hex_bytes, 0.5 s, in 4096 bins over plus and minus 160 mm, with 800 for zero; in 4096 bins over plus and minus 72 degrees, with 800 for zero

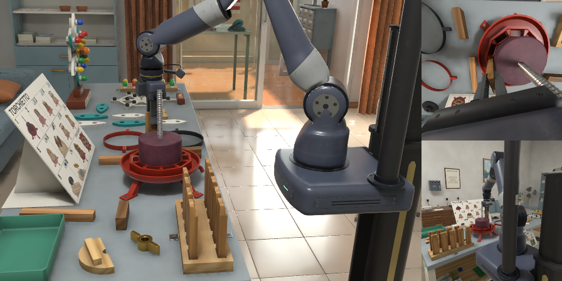R -162 413 1287, -1 100 0, 43 1 -90, 15. Base. Camera 587, 1 35 94, 100 -2 0

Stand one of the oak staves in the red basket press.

8087F0818800800800ABC800800800
